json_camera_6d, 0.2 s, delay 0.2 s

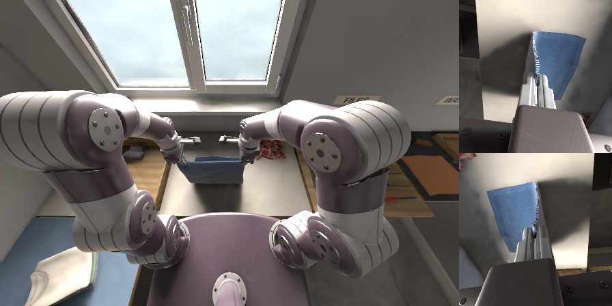R 60 34 648, -4 48 87, 0 87 -48, 5. L -201 36 649, 1 48 88, 1 -88 48, 4. Base. Head 0 55. Camera 1641, 0 -57 -82
{"right": {"position": [0.060, 0.034, 0.648], "rotation": [0.999, 0.024, 0.035, -0.004, 0.875, -0.485], "gripper": 0.005}, "left": {"position": [-0.201, 0.036, 0.649], "rotation": [-1.000, -0.002, 0.014, 0.008, -0.878, 0.479], "gripper": 0.004}, "base": [0.000, 0.000, 0.000], "head": [0.000, 0.958]}

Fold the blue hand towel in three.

{"right": {"position": [0.062, 0.135, 0.672], "rotation": [1.000, 0.008, 0.008, -0.002, 0.835, -0.550], "gripper": 0.007}, "left": {"position": [-0.205, 0.137, 0.672], "rotation": [-1.000, -0.005, 0.002, 0.005, -0.837, 0.547], "gripper": 0.000}, "base": [0.000, 0.000, 0.000], "head": [0.000, 0.958]}
